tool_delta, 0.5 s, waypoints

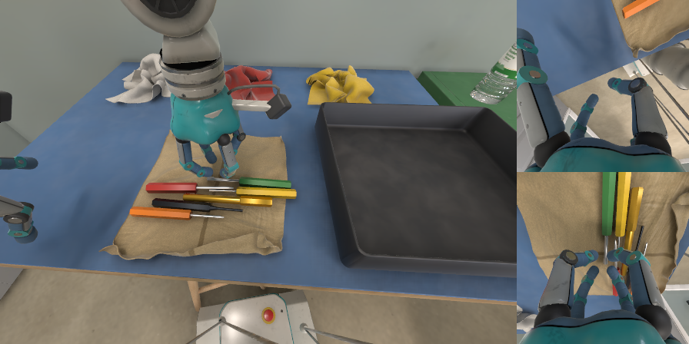R -64 234 201, 1 100 -1, -77 0 -64, 22, tips 0 -18 123, 17 0 123, 0 18 123, -18 0 123. L -263 199 69, 1 100 0, 96 0 28, 24, tips 0 19 123, 96 0 108, 0 -19 124, -96 0 109. Base. Head -9 52. Camera 277, 0 79 62, 100 0 0

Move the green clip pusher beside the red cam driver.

R499500531500500500499t500500500i500500500m500500500r499500500 L500500500500500500501t500500500i500500500m500500500r499500500 B500500500
